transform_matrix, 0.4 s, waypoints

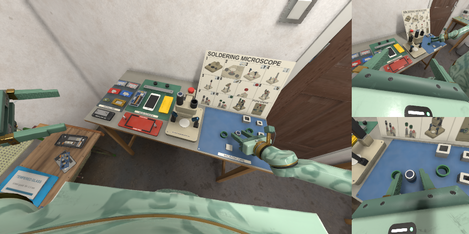R 436 -271 810, 76 28 -59, 34 -94 0, 46. L 301 330 1097, 60 -70 -38, -78 -62 -10, 110. Base. Camera 149 8 1331, 56 6 -82, 11 -99 0
right matrix: 0.555 0.341 0.759 0.436 0.198 -0.940 0.278 -0.271 0.808 -0.004 -0.589 0.810; gripper: 0.046
left matrix: 0.166 -0.781 0.602 0.301 -0.355 -0.617 -0.702 0.330 0.920 -0.097 -0.380 1.097; gripper: 0.110
base: 0.000 0.000 0.000

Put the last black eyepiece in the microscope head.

right matrix: 0.555 0.340 0.759 0.442 0.199 -0.940 0.276 -0.268 0.808 -0.002 -0.589 0.803
